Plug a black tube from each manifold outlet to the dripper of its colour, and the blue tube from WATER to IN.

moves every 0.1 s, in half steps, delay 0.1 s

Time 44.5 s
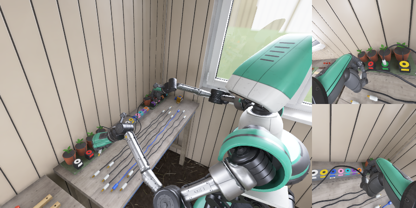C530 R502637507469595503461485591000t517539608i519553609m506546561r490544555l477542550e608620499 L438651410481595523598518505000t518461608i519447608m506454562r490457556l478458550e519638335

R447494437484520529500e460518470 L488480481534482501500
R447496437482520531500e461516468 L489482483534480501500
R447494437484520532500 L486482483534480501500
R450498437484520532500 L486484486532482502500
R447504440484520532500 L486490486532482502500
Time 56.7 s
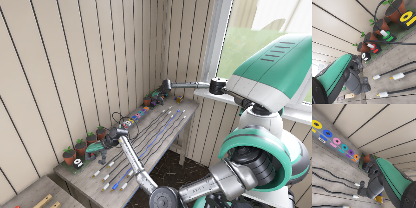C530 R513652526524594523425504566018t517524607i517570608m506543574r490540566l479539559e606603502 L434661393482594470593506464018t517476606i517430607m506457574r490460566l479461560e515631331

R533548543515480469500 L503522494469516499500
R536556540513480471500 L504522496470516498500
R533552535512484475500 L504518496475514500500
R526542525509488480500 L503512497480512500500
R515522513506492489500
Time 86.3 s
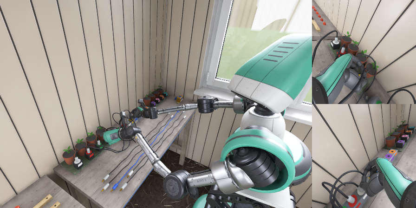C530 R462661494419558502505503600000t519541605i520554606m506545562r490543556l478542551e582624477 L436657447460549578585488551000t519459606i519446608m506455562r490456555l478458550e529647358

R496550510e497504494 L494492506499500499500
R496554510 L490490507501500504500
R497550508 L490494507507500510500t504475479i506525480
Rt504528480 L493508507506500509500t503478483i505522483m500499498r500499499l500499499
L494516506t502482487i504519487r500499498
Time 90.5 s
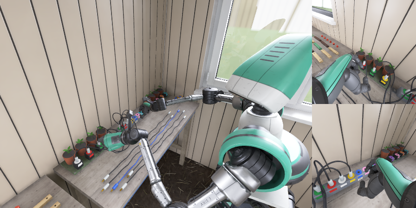C530 R481656493446584500480488597017t517524606i517570608m507543574r490540566l478539560e593615492 L449642413471571564593506536018t517476606i517429607m506456574r490460566l479461559e525642322

R521490493512482472500 L478502443465518498500
R521492493513484471500 L476504443465518498500
R520490495515484472500 L473504446465518498500
R519492493515482472500 L471506447463518499500
R520492495513482473500 L473508449463518499500
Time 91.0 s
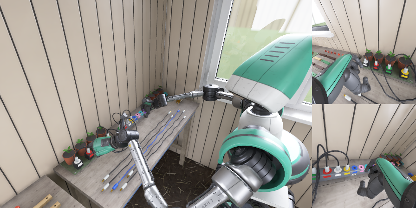C530 R487654491468595504463484591017t517524606i517570608m507543574r490540566l478539560e593610493 L443642398480589542598513517018t517476606i517429607m506456574r490460566l479461559e521633314

R520494492512482472500 L473508449463518499500
R520492492515482472500 L473508446463518499500
R519492493515482472500e492476497 L471508447463518499500
R521494493515482472500 L471508447465518498500
R521494496513484473500 L473508449465518498500
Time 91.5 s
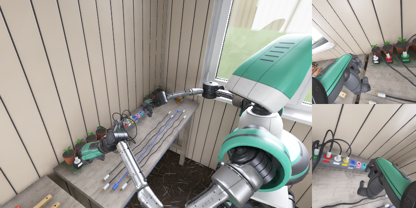C530 R493652490493599513443485581017t517524606i517570608m507543574r490540566l478539560e591604493 L436645382486598511599515494018t517476606i517429607m506456574r490460566l479461559e519625311

R520494495513484473500 L474506447463518499500e493476493
R520494495513482471500 L476506446465516501500e494476494
R520494492513482471500 L476506446465516501500e496480496
R520494492515482472500 L477508447463518499500
R521500493515482472500 L477508444463518499500
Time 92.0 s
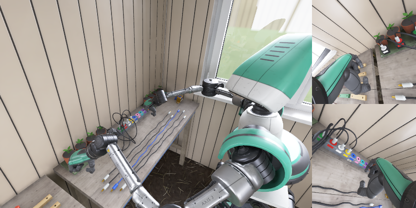C530 R499650489514596526428492569017t517524606i517570608m507543574r490540566l478539560e589600491 L429647367486597482597509476018t517476606i517429607m506456574r490460566l479461559e517620310

R519496493513482473500 L480506444463518499500
R520496492513484473500 L483504442465518501500
R520496492513484473500 L487506440465518498500
R521496493513484473500 L488504439466516499500
R517496495512486478500 L491504450469514499500
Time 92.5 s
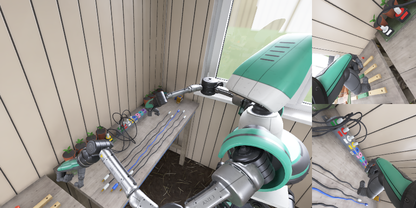C530 R505649487531586540418503557017t517524606i517570608m507543574r490540566l478539560e587597490 L424648351482587455591497459018t517476606i517429607m506456574r490460566l479461559e518617307

R513498496509488483500 L494502462477512500500
R507500499504494490500 L496500479486508500500
R503500500501498496500
hold
hold
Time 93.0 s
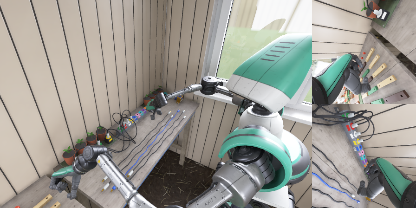C530 R507648487537580547415509551017t517524606i517570608m507543574r490540566l478539560e587596489 L422648344478580444588491453018t517476606i517429607m506456574r490460566l479461559e518616306

B500497500
B500487500
B500472501
B500457501
L507492510 B500445501
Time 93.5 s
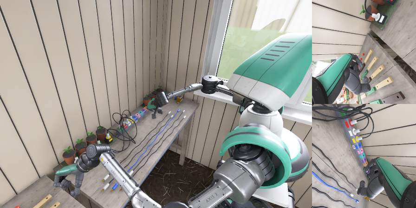C530 R510648492537580547415509551017t517524606i517570608m507543574r490540566l478539560e589596493 L425649349479581445588491454018t517476606i517429607m506456574r490460566l479461559e521616310

B500438500
B500436501
B500438501
B500443501
B500452501
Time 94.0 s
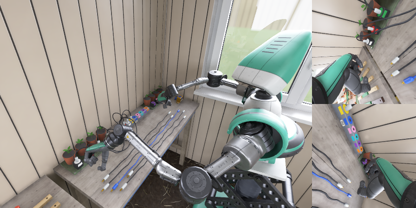C530 R527648519536581547415509551017t517524606i517570608m507543574r490540566l478539560e604596519 L443648376479580444588491454018t517476606i517429607m506456574r490460566l479461559e537616335

B500465501
B500479500
hold
hold
hold
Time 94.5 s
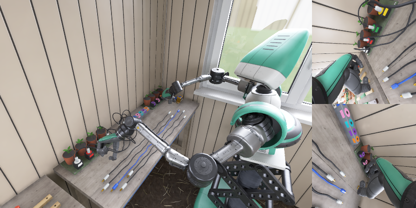C530 R533648530536581547414509551017t517524606i517570608m507543574r490540566l478539560e613596533 L449648387479580444588491454018t517476606i517429607m506456574r490460566l479461559e545616349

hold
hold
hold
R499498499e504526501
Re501556499
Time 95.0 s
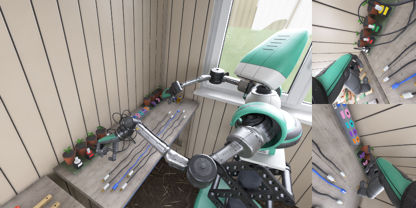C530 R533648530536581547415509551017t517524606i517570608m507543574r490540566l478539560e612596533 L449648387479580444588491454018t517476606i517429607m506456574r490460566l479461559e545616349

R500500497500500500500e504574496
Re504574490
Re503572483
R500498500e500570477
Re501570472
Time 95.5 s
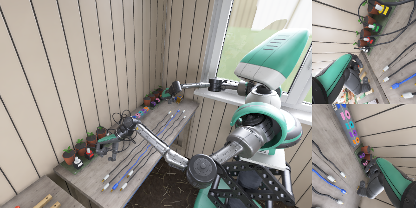C530 R533648530536581546414509551017t517524606i517570608m507543574r490540566l478539560e613616529 L449648387479580444588491454018t517476606i517429607m506456574r490460566l479461559e545616349

Re499568467
Re499564462
Re499560456
R501498501501500501500e498550458
Re499530473
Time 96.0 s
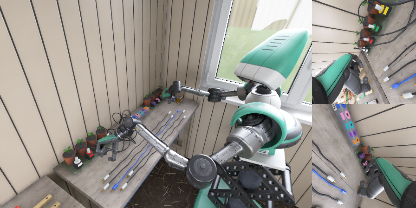C530 R533648530537581546415509551017t517524606i517570608m507543574r490540566l478539560e613629522 L449648387479580444588491454018t517476606i517429607m506456574r490460566l479461559e545616349

hold
hold
hold
hold
R501516501499500496500 L499516499
R503538503496500493500 L496538496499500499500
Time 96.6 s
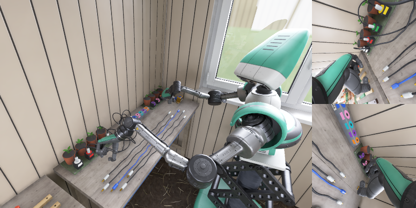C530 R533649530537580547415510551017t517524606i517570608m507543574r490540566l478539560e613633518 L449649387479580444588491454018t517476606i517429607m506456574r490460566l479461559e545616349

R506564506493500490500 L493564493499500496500
R507576507492500489500 L490578493
R504570507493500490500 L492572494500500497500
R504552504494500491500 L494554494
R503526503 L497526497
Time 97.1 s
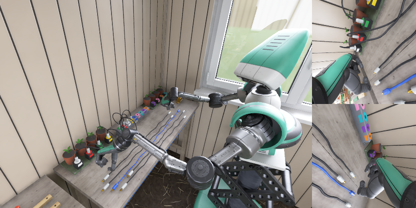C530 R534664531543580542416519550017t517524606i517570608m507543574r490540566l478539560e614637517 L447664385481580444588488454018t517476606i517429607m506456574r490460566l479461559e545621350

R503510500
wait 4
R500498500
hold
R499498499 L500498497
hold
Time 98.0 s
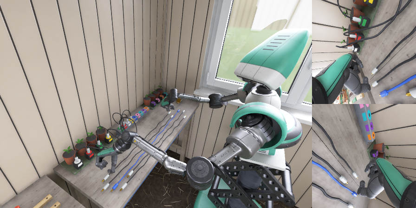C530 R535666531544579542416521550017t517524606i517570608m507543574r490540566l478539560e615638516 L447667385481580444588489454018t517476606i517429607m506456574r490460566l479461559e546622351

R500498500
hold
R500508500t500505500i501495500 L503508506500502500500t500495500i500505500
R499528499 L508524511500506500500
R499546496500498500500i500496500 L512542516500510503500i500505500
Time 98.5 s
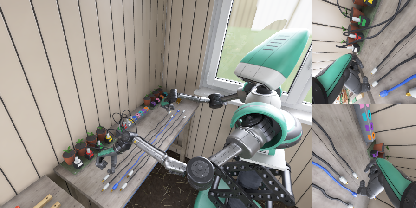C530 R534669531545579542416521550012t517528606i518566608m507543574r490540566l478539560e615638516 L447668386480580444587489453013t517473606i517433608m506456574r490460566l479461559e546622351

R499556496t500498500 L512552516501510504500
R497552497t500503498i501494497m500500499r500500499l501500499 L510550513503508503500t500503500i500501500
R499538499t500499500i500499500m499500500r500500501l501500500 L504538507t500497498i501505498m500500499r500500499l500500499
R497520500500500503500t500503501i500499501 L501522501500502500500t500501500i500502500m499500500r500500501l501500500
R496510501503500506500t501504499i501496499m500500499r500500499l500500499 Lt500497501r500500501l500500501
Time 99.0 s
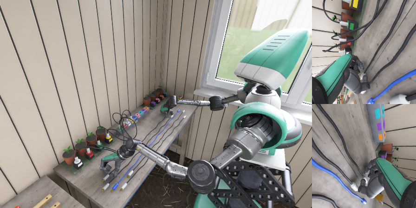C530 R534679531544579542416520550008t517529606i518562607m506543574r490540566l479539560e616641514 L449679388475581446585491448008t517471605i518438607m506457574r490460565l479461559e548625350

R497508503507500510500t501511495i502490495m500500497r500500497l500500497 Lt501494498i501506498m500500499r500500499l500500499
R496508501510498516500t502518491i503483491m500500497 L500504500t502484493i503515493m501500497r500500497l500500498
R496506501508498514500i503487493m500500497r500500497l501500497 L500504500t503478487i505521487r500500497l501500497
R499504501504500507500t499494504i498509505m500500502r500500502l500500502 L500502500t499504503i498494504m500500502r500500502l500500501
Rt499492504i498510505m500500502r500500502l500500502 Lt499507504i498490505m500500502r500500502l500500502
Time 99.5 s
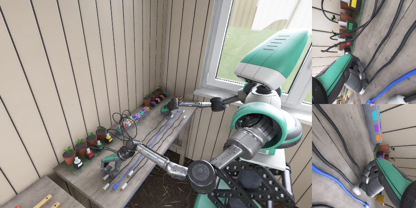C530 R532680531536581547414509550000t518538603i519554604m506543570r490540563l479539556e619643514 L449679388475581446585491447000t518461603i519446604m507457571r490460563l479461557e548626350

Rt499491505i498512506m500500502r500500502 Lt499508504i498489505m500500502
Rt500502501i500500503m500501502r500500501l500500501 Lt500499502i500501503m500500501r500500501
Lt500496500i500503501
Rt500505499i500496501 Li500504501
Rt500504500i500496501 Lt500496499i500505500
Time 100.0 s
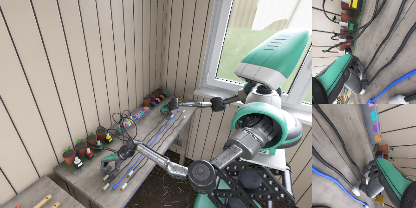C530 R532680531535581547414508550000t518536607i519557607m506544574r490540566l479539559e619643514 L449679389475581446585491447000t517464607i518442608m507457574r490460566l479461559e548625350

Rt500503500i500496501 Lt500498500
Ri501496501 Lt500498500i500505500
Rt500502499i501495500 Lt500498500i501505500
Rt500504499 Lt500496500
Rt500505499i501495499 Li501505499
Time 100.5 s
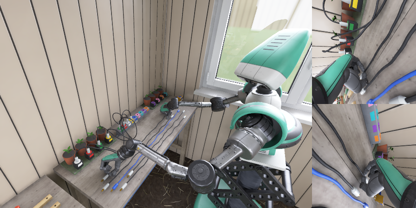C530 R532679532535581547414508550000t518538607i519554608m506544574r490540566l479539559e619643514 L449678389475581446585491447000t517462607i519446609m507457574r490460566l479461559e548625350

Rt500502499i500497499 Lt500495499i501506498
Rt501511492i502489493m500500499r500500499l500500499 Lt501489493i502512493m500500499r500499499l500500499
Rt503522484i504480485m500500497r500500497l500500497 Lt504478483i505521483m500500497r500500497l501500498
Rt505528476i507474478m500500497l501500497 Lt505471474i507527474l501499497
Rm500500497r500500497 Li507527475m500500497r500500497
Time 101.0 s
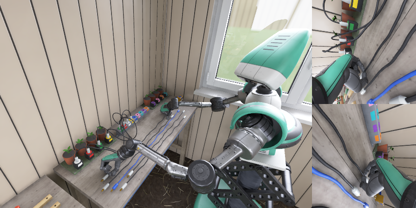C530 R532680531535581547414508550000t518540606i519554607m506544571r490540563l479539557e619643514 L449679389475581446585491447000t518460607i519446608m507457572r490460564l479461557e548625350

Rm500500497r500500497l501501498 Lt505472476i507527476m500500497r500500497l501500498
Rt504527478m500500497l501501498 Lm500500497r500500497l500500498
Rm500500497r500500497l500500498 Lm500500497r500500497l500500498
Rm500500497l500500498 Lm500500497r500500497l500500498
Rm500500497r500501497l500500498 Lm500500497r500499497l500499498
